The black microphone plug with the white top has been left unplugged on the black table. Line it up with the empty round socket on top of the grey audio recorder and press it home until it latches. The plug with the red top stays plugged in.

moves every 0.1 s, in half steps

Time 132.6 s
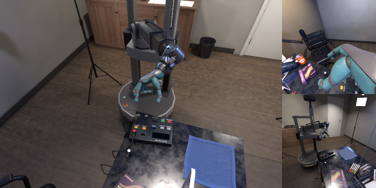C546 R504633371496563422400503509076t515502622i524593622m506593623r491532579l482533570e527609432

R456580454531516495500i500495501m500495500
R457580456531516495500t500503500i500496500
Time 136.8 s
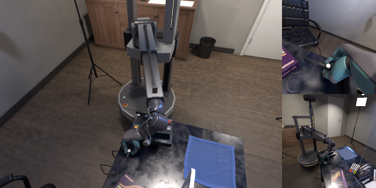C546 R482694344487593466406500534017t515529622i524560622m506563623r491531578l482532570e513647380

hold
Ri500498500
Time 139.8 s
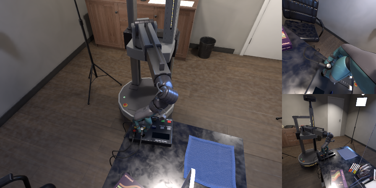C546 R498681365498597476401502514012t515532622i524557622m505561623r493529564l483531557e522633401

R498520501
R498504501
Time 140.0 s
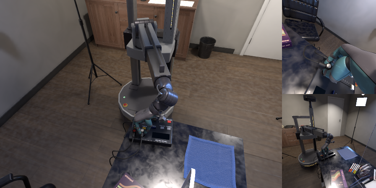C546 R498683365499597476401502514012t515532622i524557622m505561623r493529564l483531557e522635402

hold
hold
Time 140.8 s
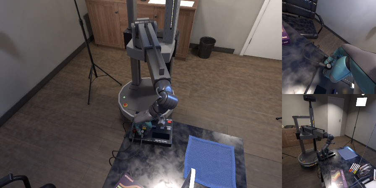C546 R498685365500598482401503517012t515532622i524557622m505561623r493529564l483531557e521636398

R498504496
R498504496498500501500
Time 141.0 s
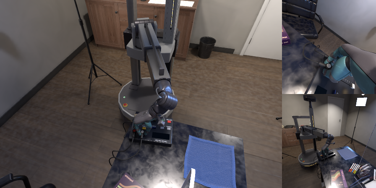C546 R498686364500598482401503517012t515532622i525557622m505561623r493529564l483531557e521636397

R499506503492500501500
R500508509486500502500
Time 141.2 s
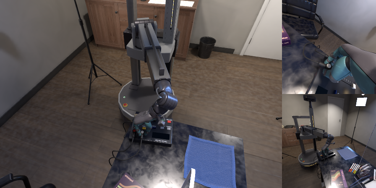C546 R498686364500598479401503516012t515532622i525557622m505561623r493529564l483531557e521637399

R500508511484500503500
R500510511484500503500
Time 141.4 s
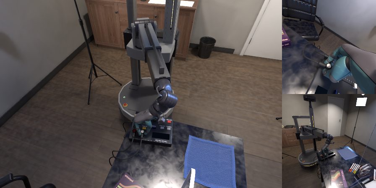C546 R498686365499597475401503516012t516532622i525557622m505561623r493529564l483531557e522638402

hold
R499506503496500500500
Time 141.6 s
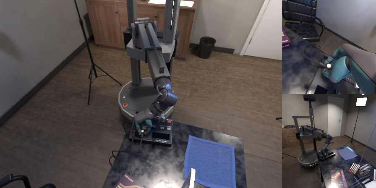C546 R498687366498595469401503516012t516532622i525557622m505561623r493529564l483531557e522639405

R500502500
hold
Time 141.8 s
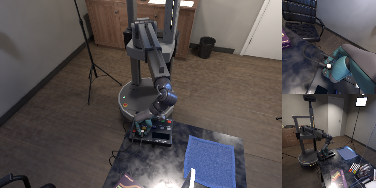C546 R498687366498595468401503516012t516532622i525557622m505561623r493529564l483531557e522639406

R500502500t503528487i496485495m500487494r499500499
R497506499t506542474i494476490m499478488l501500502
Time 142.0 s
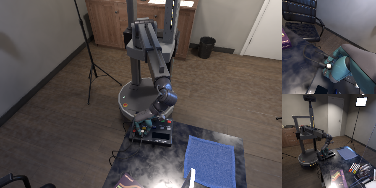C546 R498687366498595468401503516012t516532622i524557622m505561623r492529564l483531557e522639406

R497512499498502501500t509549463i493471485m499473483l501500501
R497518499t509550462
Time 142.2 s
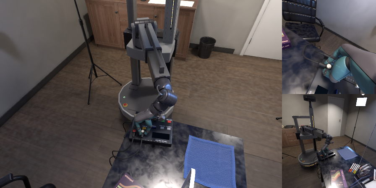C546 R498688366497595468401503517010t515532622i524555621m507560622r492529564l483531557e522640406

R498524496m497474484
R498530495
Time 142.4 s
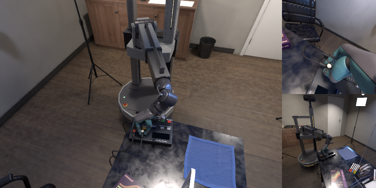C546 R498688366497594467402503517010t516533621i524556621m506560622r492529564l483531557e522641406

R497532493i494472486m498473483
R497532493
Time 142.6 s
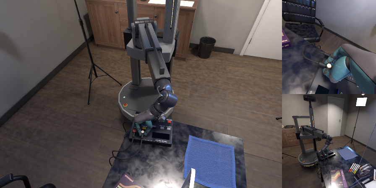C546 R498689366497594467401503517010t516533621i524556621m506560622r492529564l483531557e523642405

R497536493
R497536493
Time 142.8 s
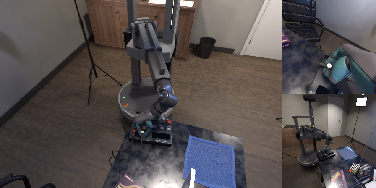C546 R498690366497594467401502517010t516533621i523556621m506560622r492529564l483531557e523642405

R497534493
R498526495
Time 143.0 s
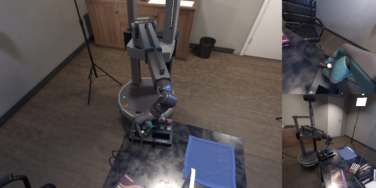C546 R498690366497594467401502517010t516532621i523555621m506559621r492529564l483531557e523642405

R498516496
R499510498
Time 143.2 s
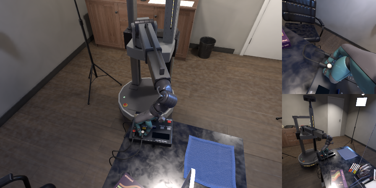C546 R498690366497594467401503517010t516532621i523555621m506559621r492529564l483531557e522642405

R498504501
R498502501
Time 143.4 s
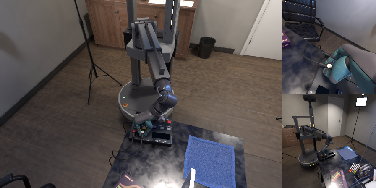C546 R498689366497595468401503517010t516532621i523555621m506559621r492529564l483531557e522642405

hold
hold
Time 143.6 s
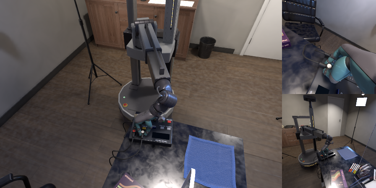C546 R498689366497595468401503517010t516532621i523555621m506559621r492529564l483531557e522641405

R499502498t504530486i498486494m499486493r500500499l501500500
Rt500500499i501500500m500500499r500500499l499500500
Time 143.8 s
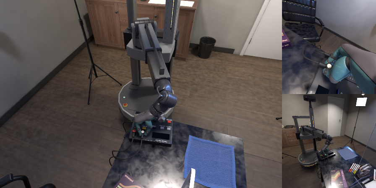C546 R498689366497595468401503517010t516532621i523555621m506560621r492529564l483531557e522641405

R501502497t500499500i499500500m500501500r499500500l500500501
R503502497i498500500r499500500l500500501
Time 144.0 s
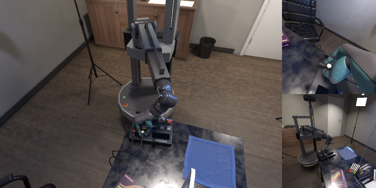C546 R498689366497595468402503517014t516530621i524557622m506561622r492529564l482531557e523641405

Rt500500499i499500500m500501500r500500501l501500500
R504502498t500499500i499500500m500501500r501500500
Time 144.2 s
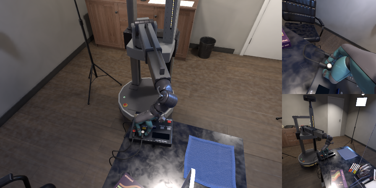C546 R498689365497595468402503517015t516530621i523558622m506562622r492529565l482531557e523641405

Rt500495500i500505501m500505500r500500502l501500502
Rt500496501i500509501m500508501r500500505l500500506
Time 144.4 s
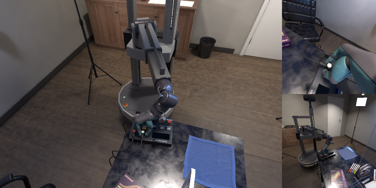C546 R499689365497595468402503517019t516529621i523561622m506565622r492529565l483531557e523641405

Rt499498500i501509500m501508500r499502509l500499507
R497500499t499501501m501508501l500501508
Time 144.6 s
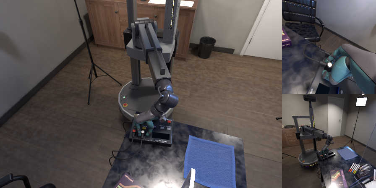C546 R499689365497595468401503517026t516527621i523567623m506568622r492529570l482530562e524641405

R496492500i500501500m501507501r499502506
R496482500i500499500l500501503
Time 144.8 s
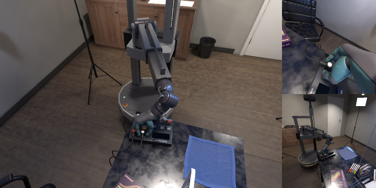C546 R499689365497595468402503517028t515527622i524569623m506571622r491531575l482531566e524641405

R496468502i500498500r500501503l500501502
R497456503t500497500i500502500m500507501l500501502
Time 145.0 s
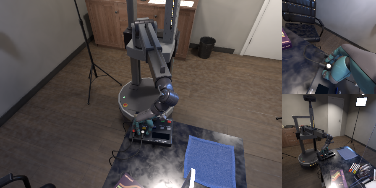C546 R499687365497595467402503517028t515528622i523568623m507573623r491531576l482531567e523638406

R499440513t500496500i500503500m500502500l500501502
R503428521t500497500m499499500l500501503
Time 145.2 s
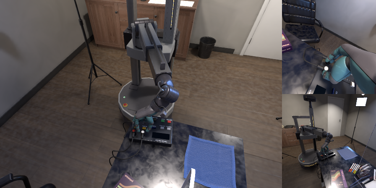C546 R499679367497595467402503517033t515526622i524569623m507577623r491532578l482532568e523633407

R503422531t500495500i500505500m499500500
R503426536t500498500i500503500m500499500
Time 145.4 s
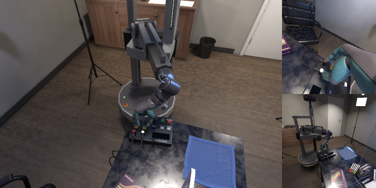C546 R500671370497595467401503517035t515524622i524571623m506576623r491532578l482532570e524626410

R505440535t500495500i500505500m500503500l500500501
R505456531m500502500
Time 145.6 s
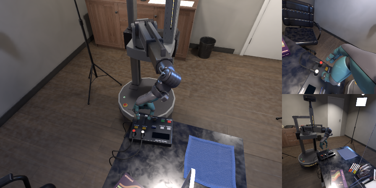C546 R500665373497595467401503517037t515522622i524573623m506576623r491532578l482533570e524620414

R501476517m500501500
R498492505m500498500
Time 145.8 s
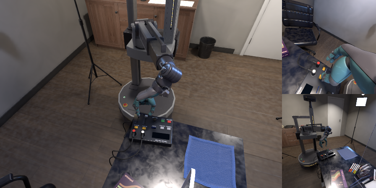C546 R501661376497594467401503517042t515520622i524576623m506578623r491532578l482532570e525617416

hold
hold
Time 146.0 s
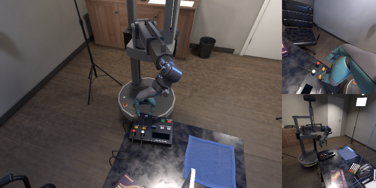C546 R501661376497595467402503517042t515519622i524576623m506576623r491532578l482532570e525617416

hold
R487508495t500502500i500498500m500498500
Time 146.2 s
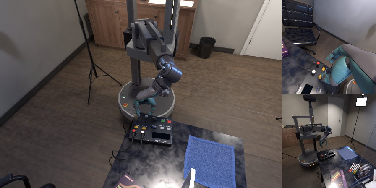C546 R501661376497595467402503517042t515519622i524576623m506576623r491532578l482532570e525617416

R475516489t501504499m500498499
R464526483t501509498i500495500m500495499r500499496l501499498
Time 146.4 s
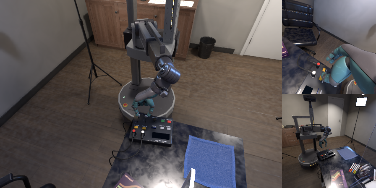C546 R498662375497595468402503517039t515521622i524575623m506575623r491532578l482532570e523618415

R458534479t500502500i500497500m500497500r500499500l500500501
R457542477t500503501i500495500m500496501l500500501
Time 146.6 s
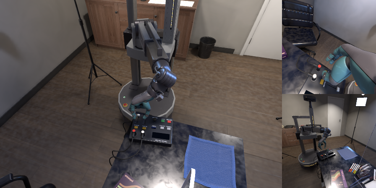C546 R494666373497595468401503517032t515525621i524572623m506572622r492531577l482532569e519622413

R459548476t500500501i500498500m500499500r500500501
R465552480t500507498i500495499m500497499r500500497l501500498
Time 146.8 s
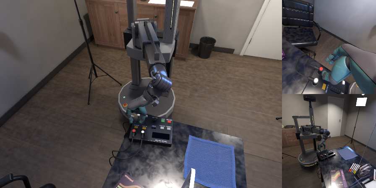C546 R490671371497595468401503517030t515525622i524570623m506570623r491531578l482532570e515626411

R473550483t500501500i500499500m500499500r500501500l501501500
R484544489
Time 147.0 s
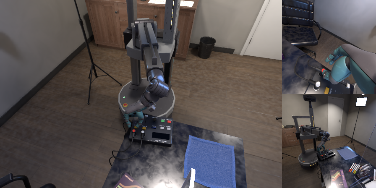C546 R487677369497595468402503517025t515528621i524568623m506569622r492531577l482532569e513631409

R492538492r500500501
R496534495l500500501
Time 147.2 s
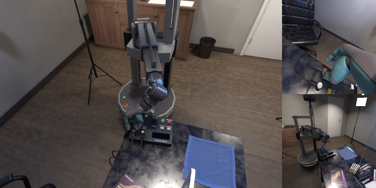C546 R486681368497595468401503517028t515526622i524569623m506569623r492532578l482533570e512634408

R497530499
R498526501
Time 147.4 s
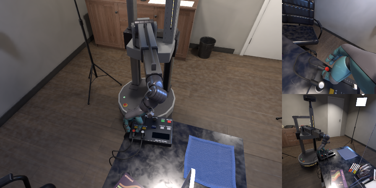C546 R486685368497595467402503517028t515526622i524569623m506569623r492531578l482532570e512637408

R498520501
R497514499
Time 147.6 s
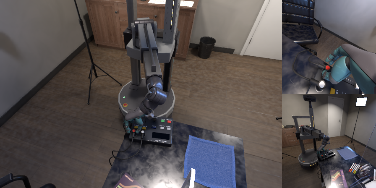C546 R486687368497595468402503517028t515526622i524569623m506569623r492531578l482532570e512639408

R497508499t500502500i500498500m500498500
R500504500t500505500i500494500m500495500
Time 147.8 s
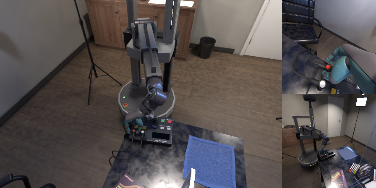C546 R486688368497595468401503517028t515526622i524568623m506569623r492531578l482532570e512640408

Rm500495500
R500500500t500499500i500494499m500495500
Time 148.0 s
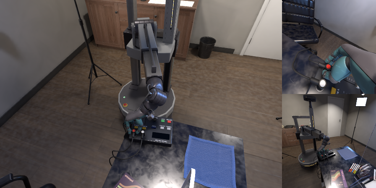C546 R486688368497595467401503517023t515528622i524565623m506566623r492531578l482532570e513640408

R500500500i500494499m500495500
R502500499m500495500
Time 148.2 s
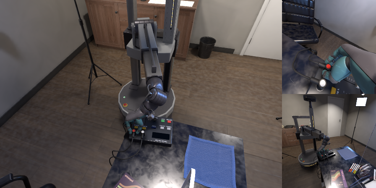C546 R486688368497595468401503517020t515528622i524562623m506563623r492531578l482532570e513640408

Ri500498500m500495500
Ri500498500m500499500
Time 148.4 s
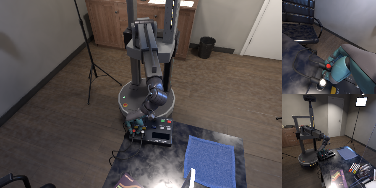C546 R487688368497595468402503517018t515527622i524559622m506561624r492531578l482532570e513640408

Ri500496499m500500499
Ri500495499
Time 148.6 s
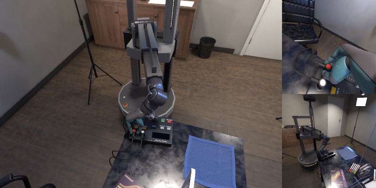C546 R487688368497595468402503517018t515526622i524558622m506561624r492531578l482532570e513640408

hold
Rt500506499i499499500m500497499r500500499
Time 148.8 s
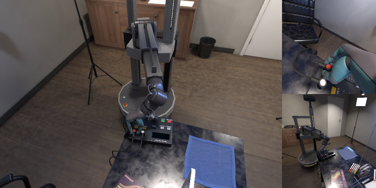C546 R487688368497595468402503517018t515526622i524557622m506561623r492531578l482532570e513640408

Rt500510497i499497499m500495498r500499496l501499498
Rt501514496i499495499m500493498l502499496
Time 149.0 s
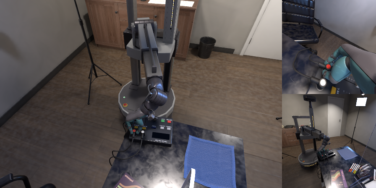C546 R487688368497595468401503517014t515529622i524556622m506561623r492531578l482532570e513640408

Rt501507498i499497499m500496499r500499497l501500498
Rt500501500i500499500m500499500r500500501l500501501
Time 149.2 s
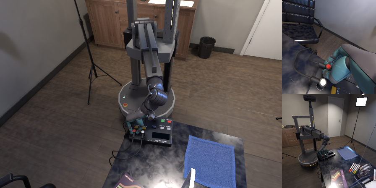C546 R487688368497595468401503517013t515530621i524556622m506560623r492531575l483531567e513640408

R496498502t500498500i500501500m500501500r500501503
Rt500498500l499501502
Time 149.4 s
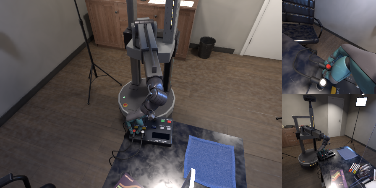C546 R487688368497595468401503517015t515529622i524556622m506561623r492531576l482532568e513640408

R497498503i500502500m500501499l500500502
Rt500499500m500502500
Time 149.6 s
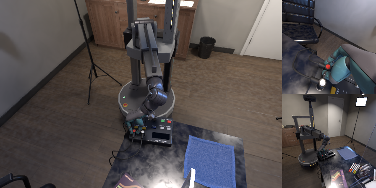C546 R487688368497595468401503517017t516527622i524557622m506561623r492532578l482532569e513640408

R496498502t499502500i500498499m500498500
Rt499502500i500495499m500496500
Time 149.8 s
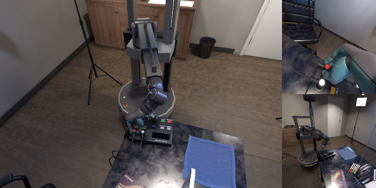C546 R487688368497595468401503517018t516527622i524557622m506562623r492532578l482532570e513640408

Ri500496499m500495500
Ri500507502m500495500
